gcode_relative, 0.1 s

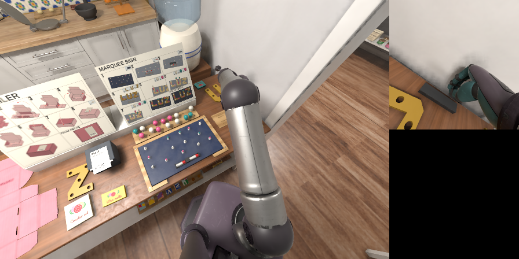R 732 233 85, 22 -13 -97, 83 -50 26, 0, tips 15 41 124, 24 50 125, 7 50 125, -10 41 61, -21 40 55. Base. Camera 4 186 718, 46 22 -86, 44 -90 0

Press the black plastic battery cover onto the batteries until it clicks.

G91 G1 X-0.1 Y0.3 Z-1.7
